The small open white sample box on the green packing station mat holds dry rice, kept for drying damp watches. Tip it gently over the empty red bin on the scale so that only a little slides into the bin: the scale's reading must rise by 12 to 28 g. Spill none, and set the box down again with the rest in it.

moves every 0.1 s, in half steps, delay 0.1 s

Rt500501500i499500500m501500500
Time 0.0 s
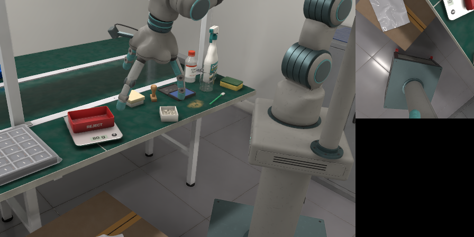C529 R485605478480596519547492588185t500394679i591553679m409553679e594513508

R501500507500498500500t500512500i490494500m510494500
R503504516500496500500
R508508533499492499500t500510499i491495499m509495499
R511514554497488500500t500507499i491495499m509495499
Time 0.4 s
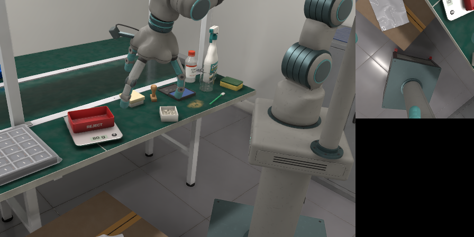C529 R486606481480596518544492590166t500407679i580546679m420546679e596512510

R514522573497484500500t500506500i490494500m510494500
R519526585497482500500t500506500i490494500m510494500
R521530589499482501500t500506500i489494500m511494500
R519532590500482503500t500507500i490494500m510494500
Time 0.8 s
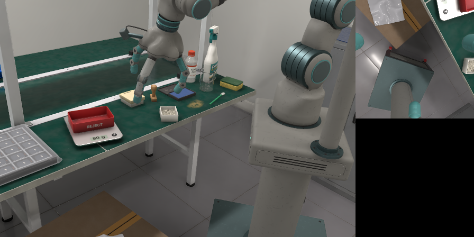C529 R490610497478597513533494594144t500414679i569540679m431540679e603512515

R519534587500482503500t500508500i490494500m510494500
R519536587501482504500t500509500i496497500m504497500
R519538587503484506500t500509500i496498500m504498500
R521540586503484506500t500509500i497498500m503498500
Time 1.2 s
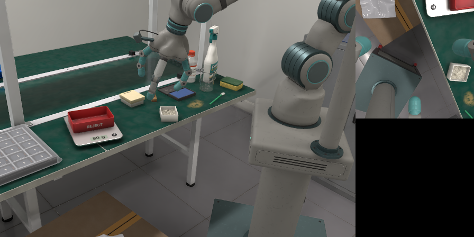C529 R495620518473596509518496598121t500426679i560534679m441534679e613513518

R519542585504484507500t500498500i498499500m502499500
R518544583507486507500t500505500i488493499m512493499
R518544583507486507500i499500500m501500500
R520546582508486509500t500512500i489494499m511494499
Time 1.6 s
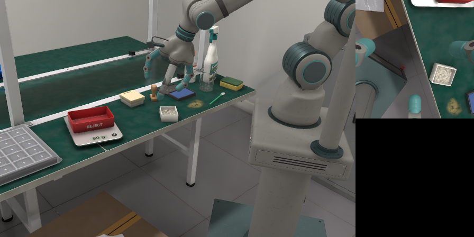C529 R499629537467594508506494600105t500432679i552530678m448530678e617514517

R518548580509488508500t500502500i505503500m495503500
R518550580512490508500
R517552579512490508500
R516550575512490508500
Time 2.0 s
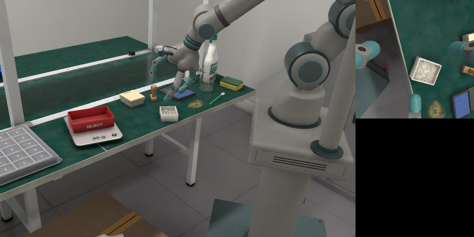C529 R503640555460591511498487599110t500435679i556532679m444532679e613515516

R516546566512492505500
R512538556512494505500
R508528541510496505500
R506518524
